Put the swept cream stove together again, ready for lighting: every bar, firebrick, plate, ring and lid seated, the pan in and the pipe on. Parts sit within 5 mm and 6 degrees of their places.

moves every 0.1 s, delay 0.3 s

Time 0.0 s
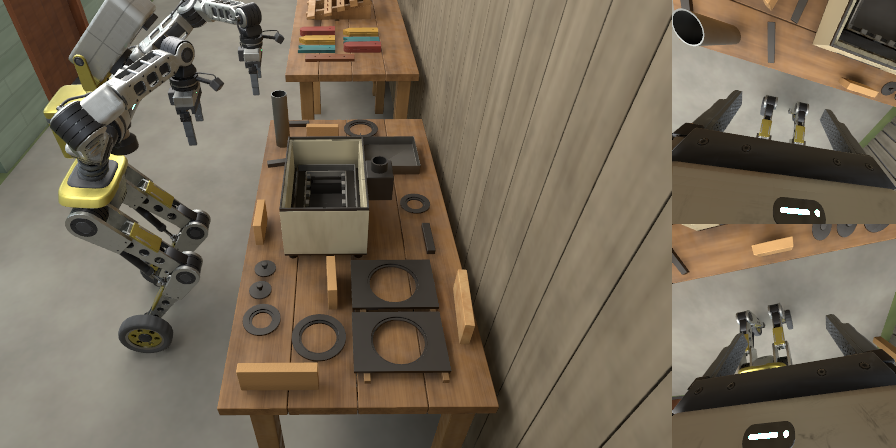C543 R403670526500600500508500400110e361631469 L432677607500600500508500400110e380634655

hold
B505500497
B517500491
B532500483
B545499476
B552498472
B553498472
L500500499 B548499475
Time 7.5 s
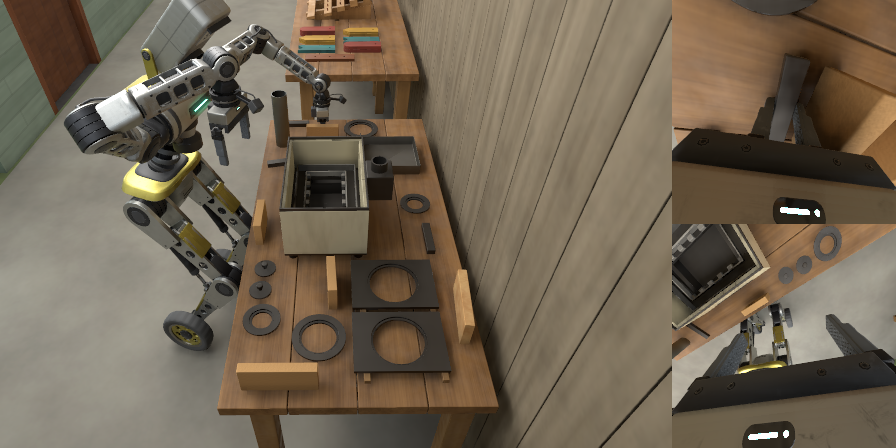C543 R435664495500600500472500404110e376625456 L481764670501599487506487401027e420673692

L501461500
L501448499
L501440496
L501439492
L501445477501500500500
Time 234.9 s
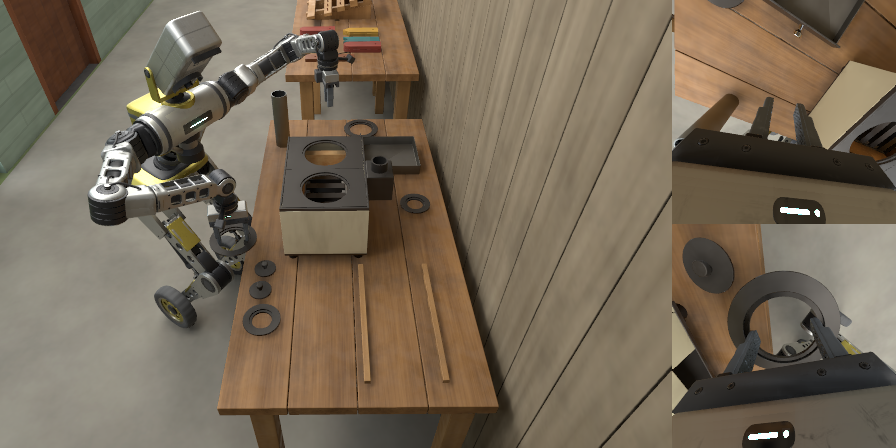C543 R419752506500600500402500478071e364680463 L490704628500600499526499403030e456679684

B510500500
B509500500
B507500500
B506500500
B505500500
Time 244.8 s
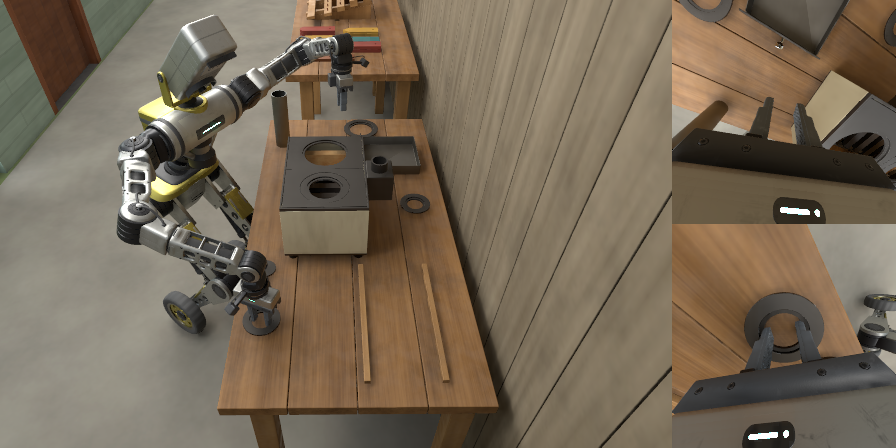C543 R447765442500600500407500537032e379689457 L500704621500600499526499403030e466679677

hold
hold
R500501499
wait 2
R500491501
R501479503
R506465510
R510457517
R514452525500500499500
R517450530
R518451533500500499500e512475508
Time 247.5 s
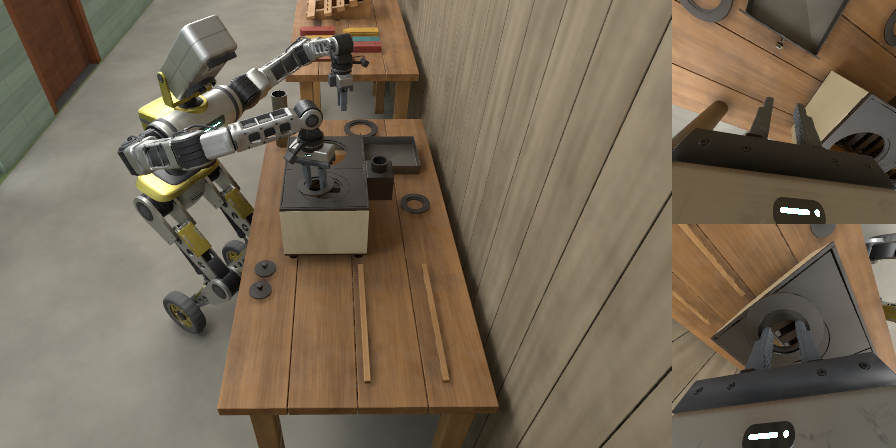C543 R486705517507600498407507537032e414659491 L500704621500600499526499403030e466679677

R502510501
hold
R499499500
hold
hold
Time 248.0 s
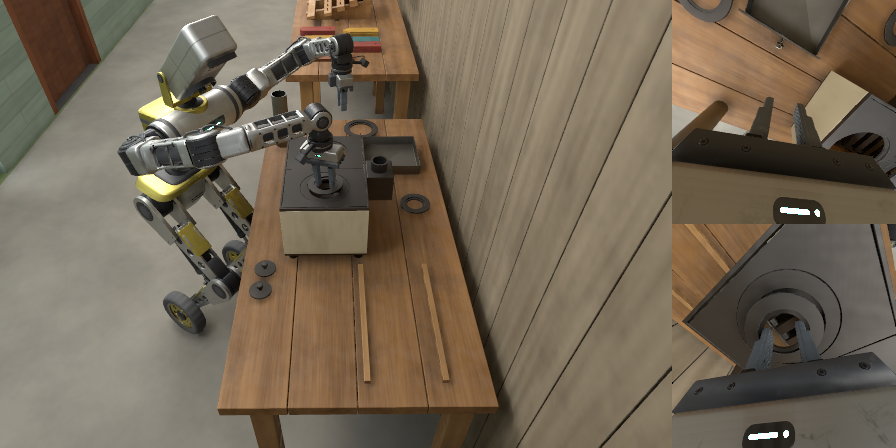C543 R489711521508600498407508537032e418662495 L500704621500600499526499403030e466679677

R500502500
R500506500
R500505500
R499502501501500500500
R497501501501500501500
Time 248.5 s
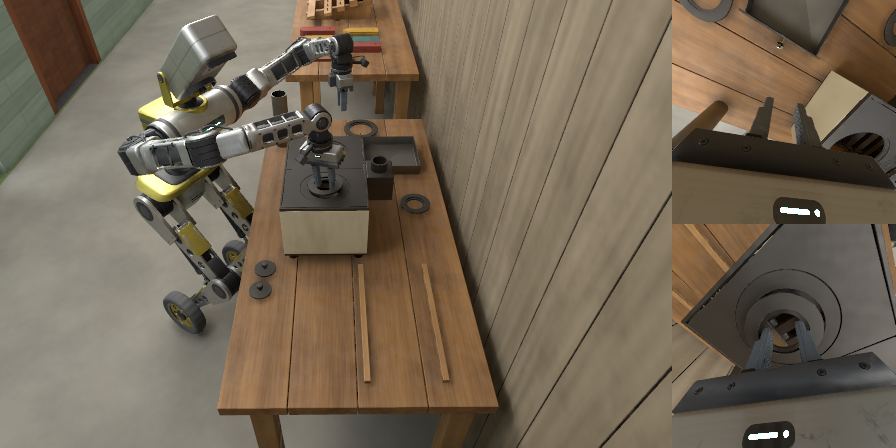C543 R489713521508600498407508537032e418663494 L500704621500600499526499403030e466679677

R497502501502500503500
R498503501502500505500
R499503501502500506500
R500501500501500504500
R501499499
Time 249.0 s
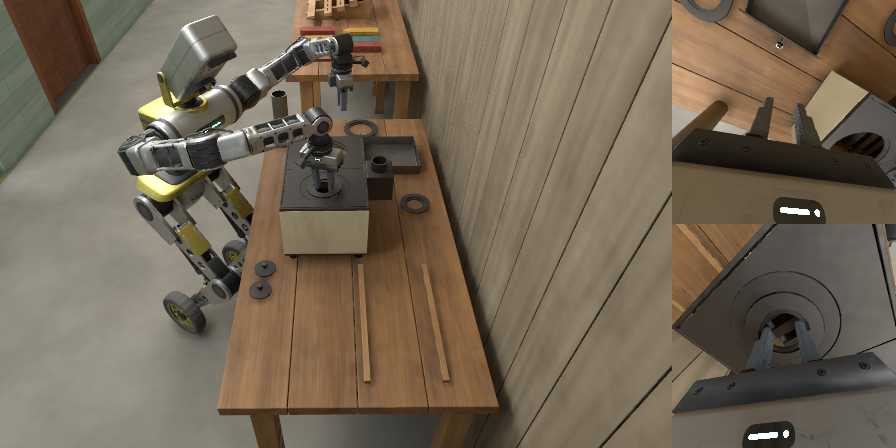C543 R488715521502600501407502537032e419665494 L500704621500600499526499403030e466679677

R501499499
hold
hold
hold
R500499500501500500490
R500499500501500500490
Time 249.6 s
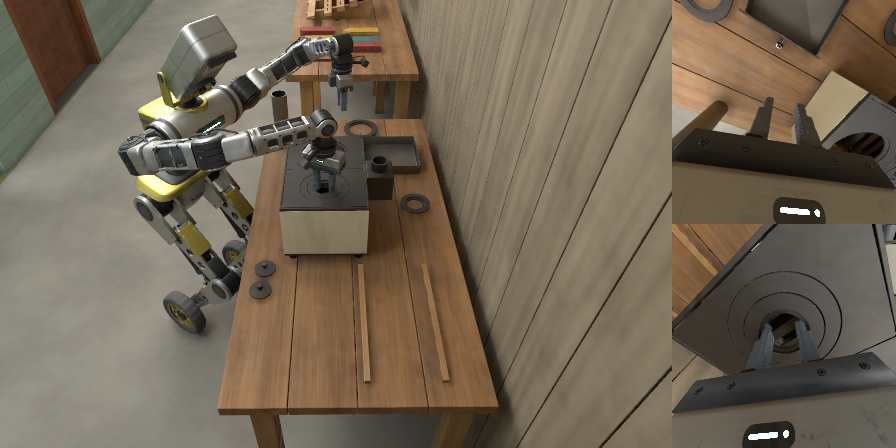C543 R488715521500600502407499537032e420666496 L500704621500600499526499403030e466679677

R500500500500500500500
hold
R500494500 L502498502
R500484500 L506493505500498501500
R495472497500501500503 L514498512499496501526
R488462492500503500500 L523513520498494502500
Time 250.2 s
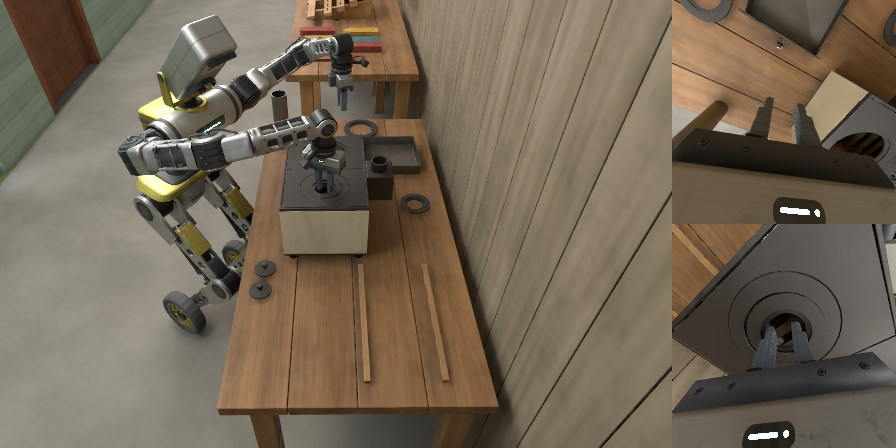C543 R488715521500600502407499537022e420665496 L500704621500600499526499403030e466679677

R476466483500506500508e479478482 L528527527498492502500
R462483473500509501500e465482464 L530534531498491502500
R452499466500511501500 L528536533498491503500
R449508464500512500500 L525538536498490503500
R449511464500513501500 L521539539498490503500
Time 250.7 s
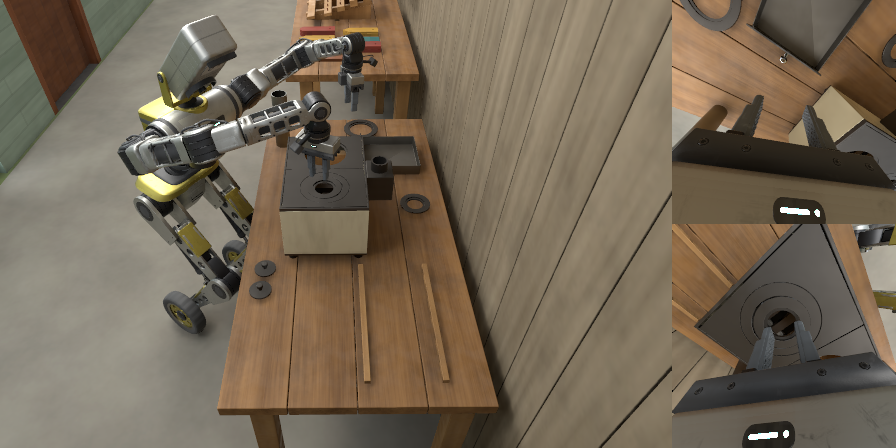C543 R481699516500600502410500543030e411656489 L511711631497600496536498407056e464684679

R449512464500513501500 L517538541498490503500
R449512464499512501500 L513538543498490503500
R449513464499512501500e447509474 L508538544498490504500
R449513464500512501500e445511479 L504538545499490504500
R449512464500512501500e444515483 L500537545499490503500
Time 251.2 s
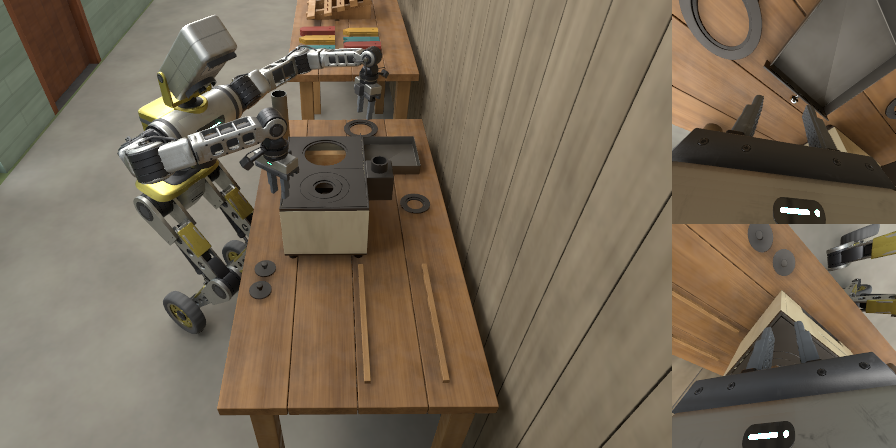C543 R453704496501600502422500562030e384658466 L523731652491599491553497415056e461691682

R449512464500512501500e445519487 L496534543499491503500
R450512465500512501500 L494531539499492503500
R450512464499512501500 L494524531500493502500
R449513464499512501500 L495517523500495502500
R450512465500512500500 L497510513e501497500
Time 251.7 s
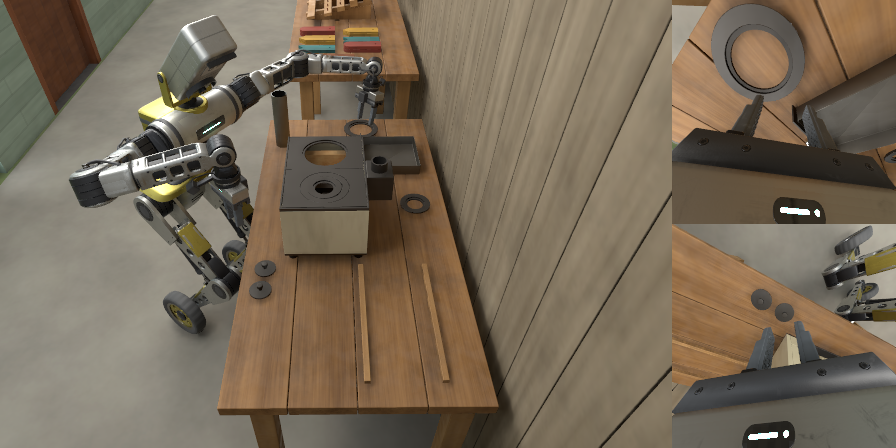C543 R423711475501600501440499580030e353667457 L523753678486598485568499427056e458694684

R453511467500511500500 L499504505e501497501
R460509472499509501500 Le500499501
R470507479499507501500
R482504486500505501500
R492502494
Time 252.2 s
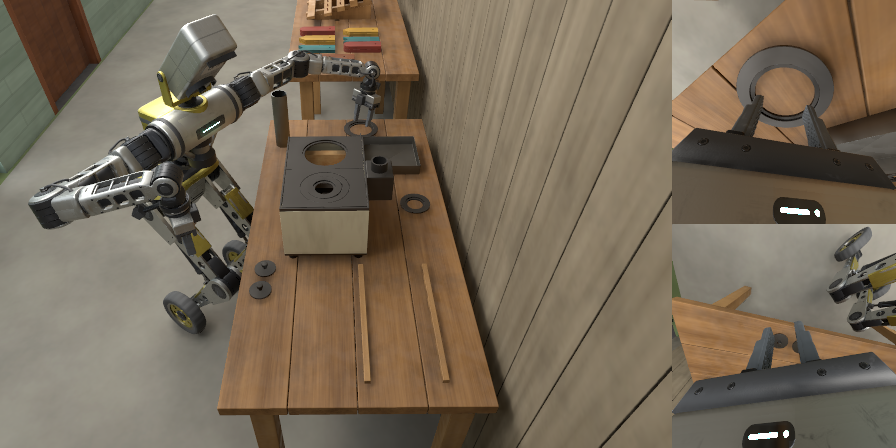C543 R398717457501600501458500591030e328683460 L521758685485598484572500430056e459693684

hold
hold
hold
hold
hold
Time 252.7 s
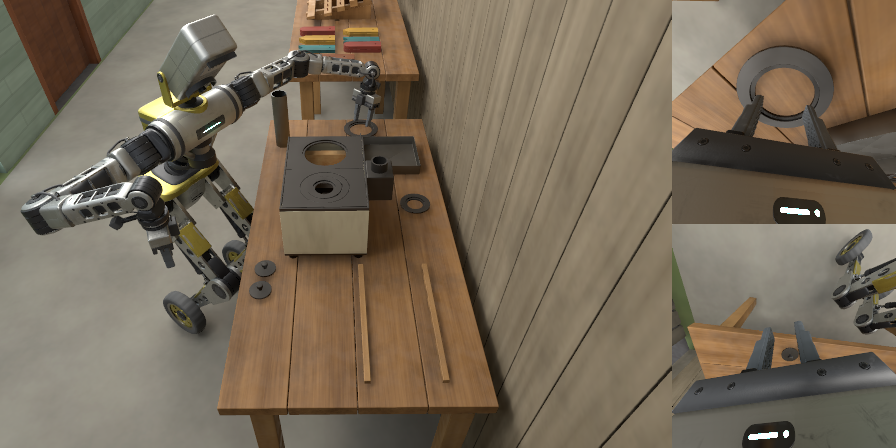C543 R393718453500600501462500592030e325686461 L521758685485598484572500430056e459693684

L501500499
hold
L500500500
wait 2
L500508500
L500516501500499500500
L500516502
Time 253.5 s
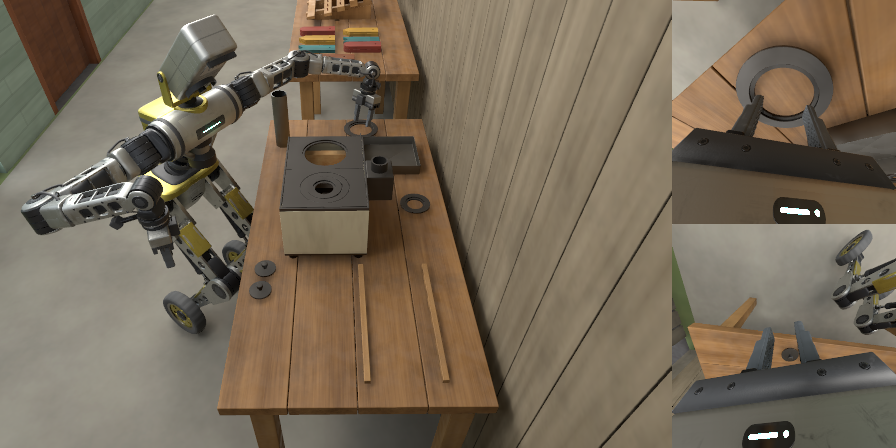C543 R393718453500600501462500592030e325686461 L521758685485598484572500430056e459693684

L500512501
L500507500
L501503501
L507501507503500497500
L514500514505500495500
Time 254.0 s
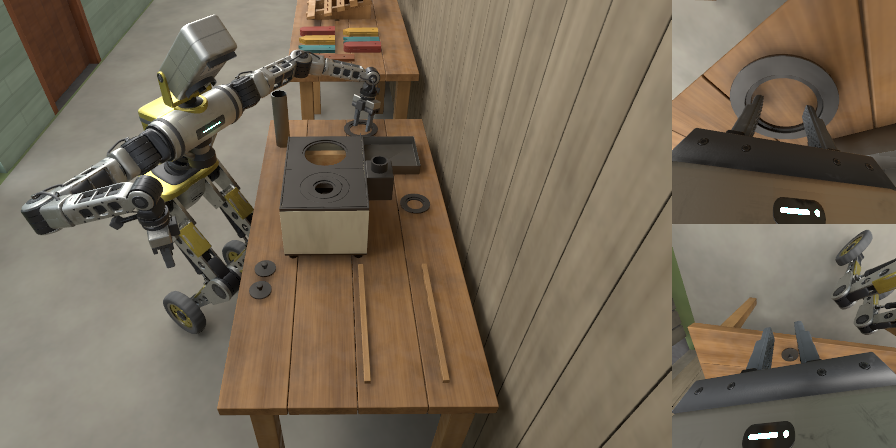C543 R393718453500600501462500592030e325686461 L521765685485598484572500431056e460693683

L520500520507500493500
L523501523509500492500
L520501521508500492500
L516500516506500494500e505502495
L509500509504500497500
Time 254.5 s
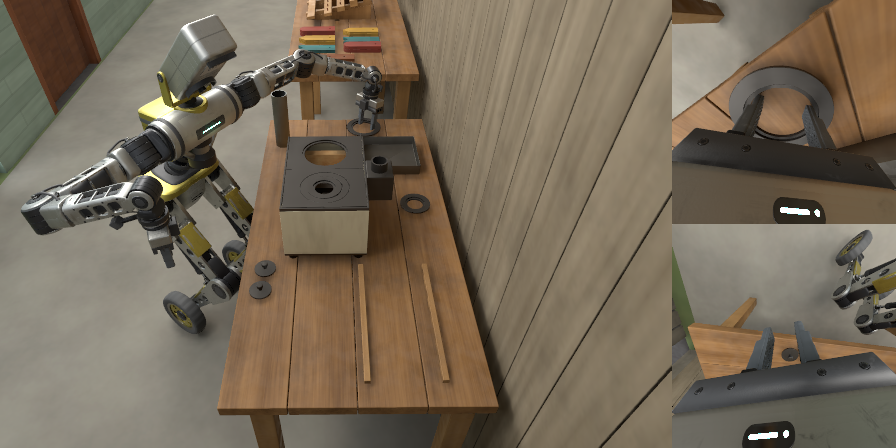C543 R393718453500600501462500592030e325686461 L529765693494600494572500431055e464691680

L503500502
L495500495500500499500
L489500489e483502514
L492500492
L497500497500500500519
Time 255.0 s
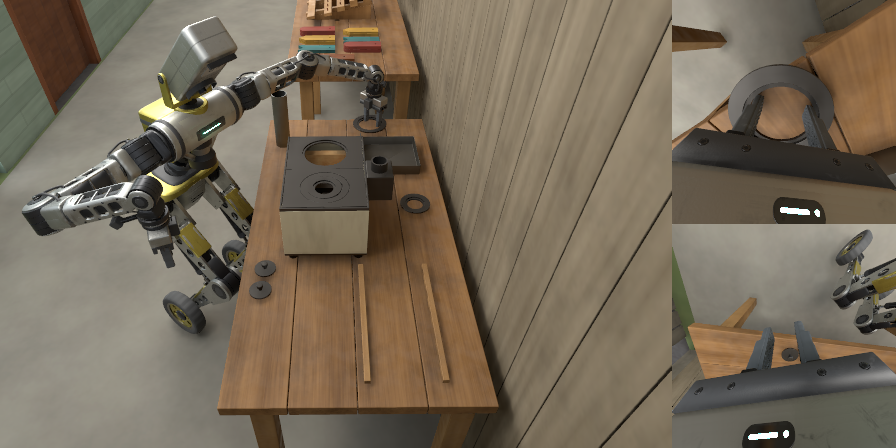C543 R393718453500600501462500592030e325687461 L531765696500600500572500431056e464692680

hold
L500500500
hold
hold
hold
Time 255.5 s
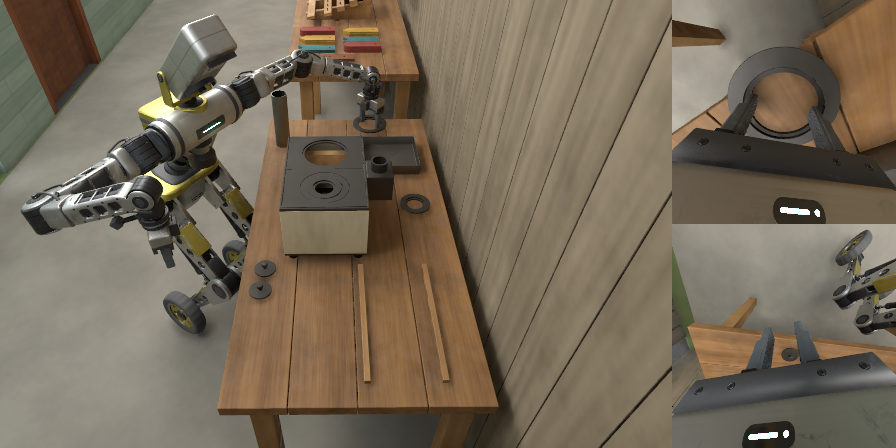C543 R393718453500600501462500592030e325686461 L530765694500600500572500431071e461693682

L499490497
L498478493
L495467482
L491461470
L487460460499500500500
L484462453
L483466448499500499500
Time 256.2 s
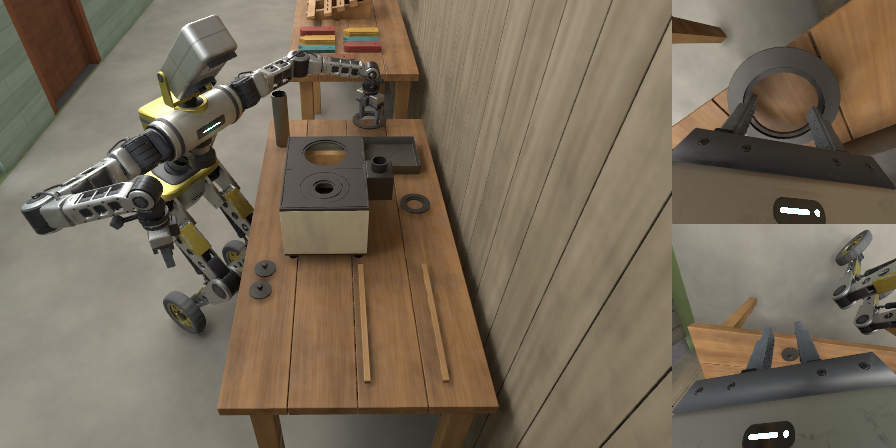C543 R393718453500600501462500592030e325686461 L528755689500600500572500431071e455695686

L482468446
L481468446
L481469445499501500500
L482469445
L482469445498500500500
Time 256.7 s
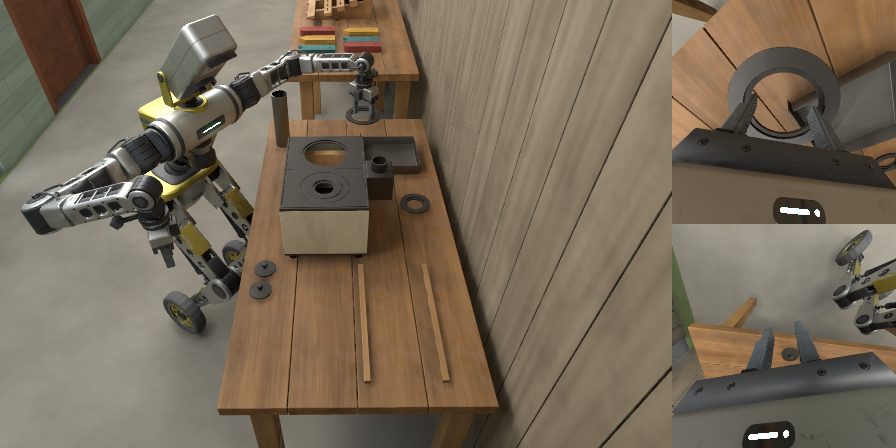C543 R393718453500600501462500592030e325686461 L520737663501600499572498431071e453695687

L482469445
L481470445499501500500
L481472443499501500500
L481474443e524474477
L480477442499500500500
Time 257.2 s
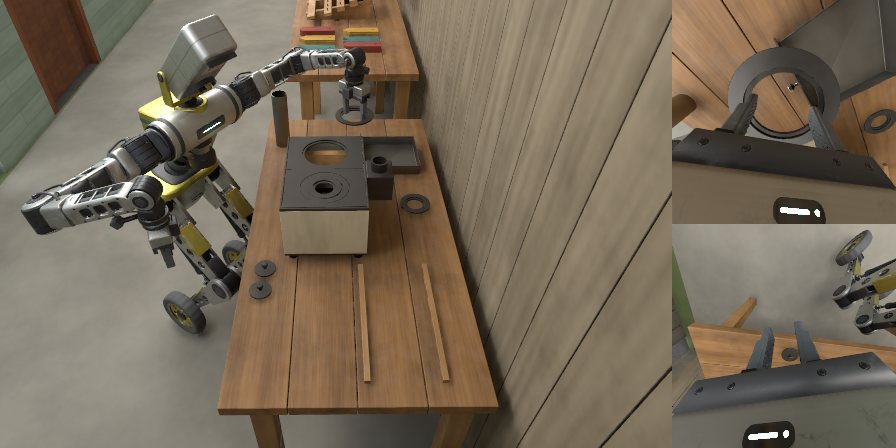C543 R393718453500600501462500592030e325686461 L509719630503600498572497431071e462689682

L480478442
L479482441499501500500
L479485440498501500500e520470461
L479488439e518470457
L480492439499500499500e516473453
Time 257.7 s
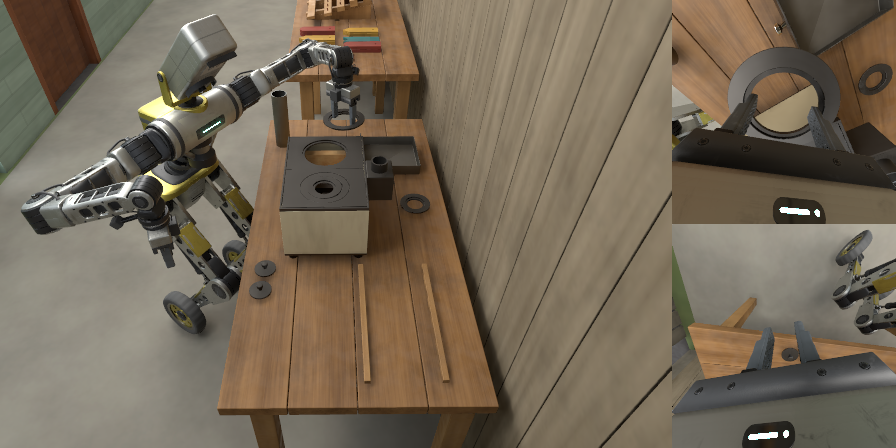C543 R393718453500600501462500592030e325686461 L500708603504600497572496431071e475674666

L481501444e513481455
L483508453499500500500e510488461
L490514469e507496475
R500500500 L496516485
L498511496
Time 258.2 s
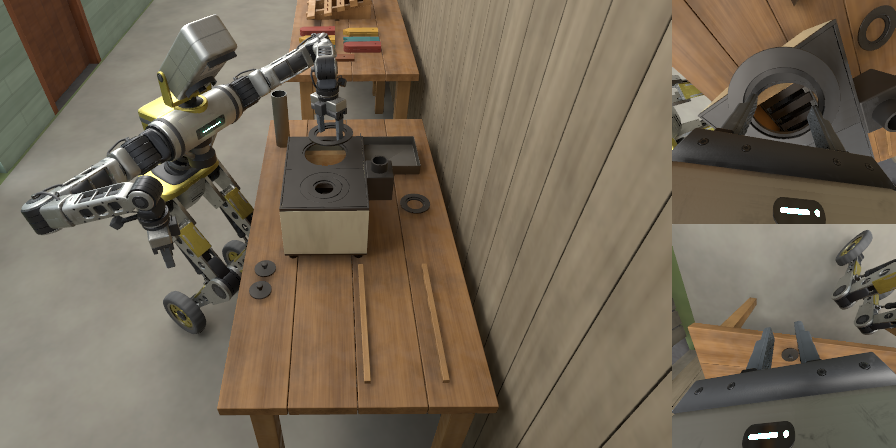C543 R393718453500600501462500592030e325686461 L490706572505600496572494431071e483662643

L499503499
hold
hold
L500502499499500501500
L500506499
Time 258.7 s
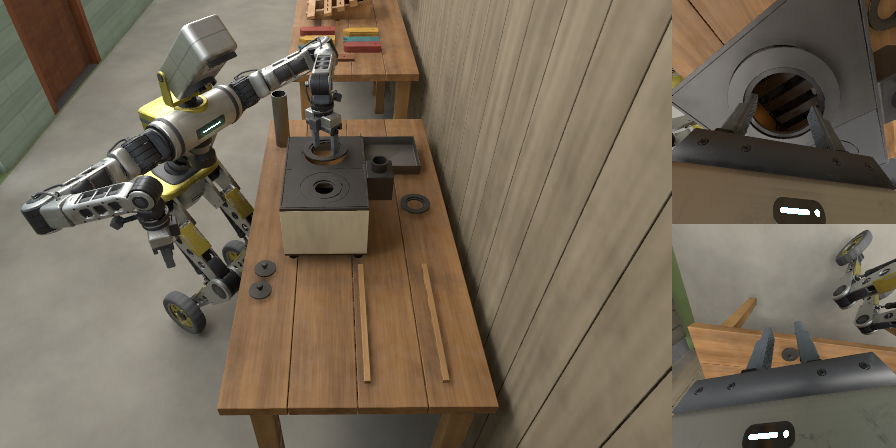C543 R393718453500600501462500592030e325686461 L488711566505600495572493431071e484663640

L500505500499500501500
L499502501
L498501502501500501500
L497501502502500502500
L498502501503500503500
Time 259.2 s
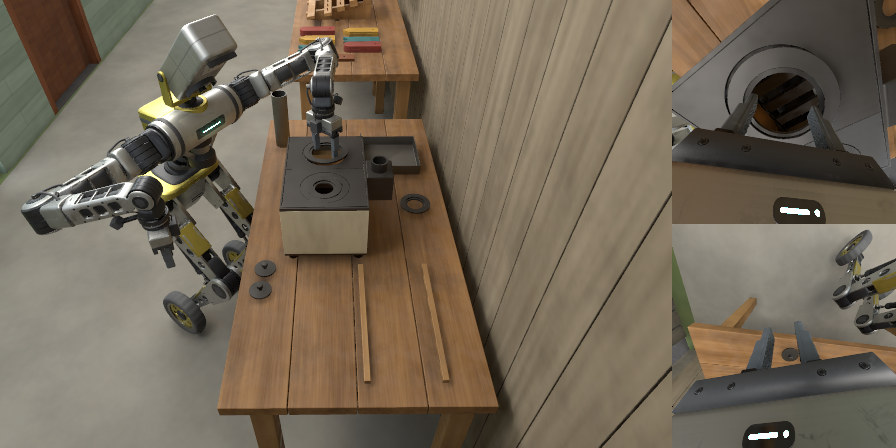C543 R393718453500600501462500592030e325686461 L488714566503600494572493431071e485665641

L500502500503500503500
L501501499502500502500
L501500498
hold
hold
